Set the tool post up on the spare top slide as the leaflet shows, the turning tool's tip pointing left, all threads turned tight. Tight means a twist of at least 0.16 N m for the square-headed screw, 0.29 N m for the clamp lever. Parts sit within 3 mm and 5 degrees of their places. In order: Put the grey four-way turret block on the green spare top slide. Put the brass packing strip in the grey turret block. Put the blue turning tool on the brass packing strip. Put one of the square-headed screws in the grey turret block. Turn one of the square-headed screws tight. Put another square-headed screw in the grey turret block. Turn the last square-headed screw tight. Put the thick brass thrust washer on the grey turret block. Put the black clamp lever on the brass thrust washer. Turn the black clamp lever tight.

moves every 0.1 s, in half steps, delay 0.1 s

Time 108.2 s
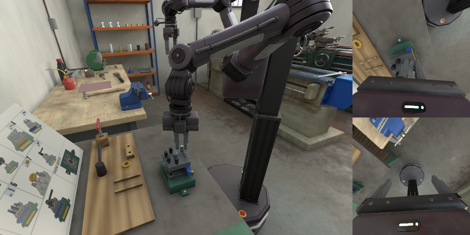C528 R493533514500600500534500594110e567469541 L502592369500600500600500492017e572494364

hold
hold
hold
L502500501500462500500
L502500501500422500500
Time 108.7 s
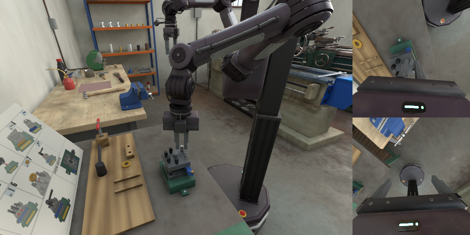C528 R493533514500600500534500594110e567469541 L502592369500600500600500504017e572494364

L502498501500402500500e500524484
L504498501500390500500
L504498501500384500500
L504498501500384500500
L501498502500384500500
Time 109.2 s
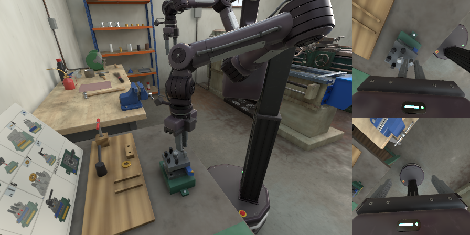C528 R493533514500600500534500594110e567469542 L502592369500600501546500589017e573500361

L501498502498384499500e495502497
L502498501498384499500
L504498501500384500500
L502498501500384500500e498496501
L502498501500384500500e495490505
